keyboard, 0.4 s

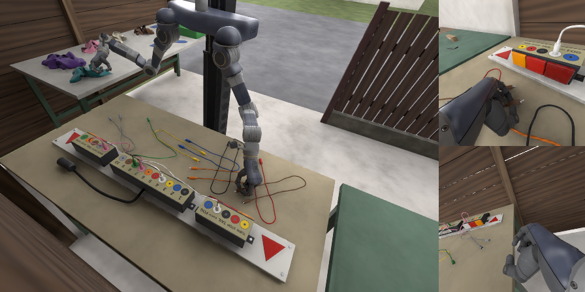R -639 561 1151, 57 57 -59, -71 0 -70, 11, tips 18 28 107, 18 66 108, 6 44 74, -9 40 66, -21 39 59. L 124 699 461, -39 89 -22, -50 0 87, 0, tips 18 -36 106, 19 -58 107, 7 -43 65, -10 -41 57, -21 -40 53. Base. Camera 1482, 4 70 72, 100 -6 0

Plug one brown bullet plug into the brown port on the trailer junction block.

L> a4 r81 i3 e10 l6 thumb -1 6 3 index -1 -6 3 middle 0 -1 -1 ring 0 -1 -1 little 0 -1 -1
